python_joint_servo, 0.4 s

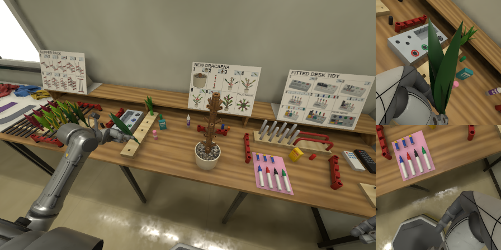R joints 33 122 -74 123 -48 45 -139, 297 -391 269, -35 75 -55, 47 -37 -80, 14, tips 15 29 134, 16 72 136, 7 47 80, -11 44 71. L joints -5 37 13 128 51 -79 92, 523 389 195, 35 -79 -51, -60 -61 52, 0, tips 17 -40 133, 18 -61 135, 7 -49 68, -11 -47 60. Torso joints 750. Base. Camera 133 18 714, 71 16 -69, 22 -98 0
right.servo_j([0.584, 2.133, -1.299, 2.151, -0.846, 0.793, -2.426])
right.gripper.move(0.014)
right.move_thumb(0.015, 0.029, 0.134)
right.move_index(0.016, 0.072, 0.136)
right.move_middle(0.007, 0.047, 0.080)
right.move_ring(-0.011, 0.044, 0.071)
left.servo_j([-0.091, 0.638, 0.226, 2.238, 0.888, -1.371, 1.605])
left.gripper.move(0.000)
left.move_thumb(0.017, -0.040, 0.133)
left.move_index(0.018, -0.061, 0.135)
left.move_middle(0.007, -0.049, 0.068)
left.move_ring(-0.011, -0.047, 0.060)
torso.move(0.750)
base.move(0.000, 0.000, 0.000)

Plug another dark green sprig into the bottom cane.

right.servo_j([0.584, 2.134, -1.301, 2.152, -0.844, 0.792, -2.429])
right.move_thumb(0.016, 0.029, 0.134)
right.move_index(0.017, 0.073, 0.135)
left.servo_j([0.054, 0.512, 0.074, 2.249, 0.759, -1.412, 1.808])
left.move_thumb(0.018, -0.050, 0.130)
left.move_index(0.019, -0.051, 0.132)
